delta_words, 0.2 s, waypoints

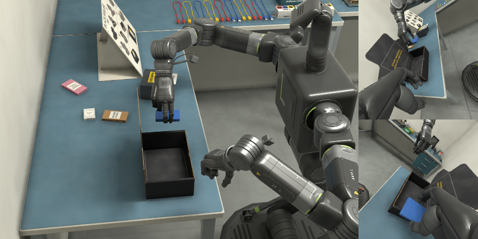R -24 1023 1253, 0 100 0, 1 0 -100, 47, tips 15 16 124, 23 78 125, 6 78 125, -10 43 56, -22 42 51. L 131 1009 938, 1 100 0, 60 -1 -80, 30, tips 15 -24 124, 24 -70 125, 6 -69 125, -10 -40 66, -22 -40 59. Base. Camera 1175, 1 64 77, 100 -1 0

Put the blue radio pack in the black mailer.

R left 1 down 7 near 15 tipaway 0 close 15t501514498i499493499m500492499r500500500l501499500 L right 0 open 1t500500500m500500500r500500501l500500500 B500500500
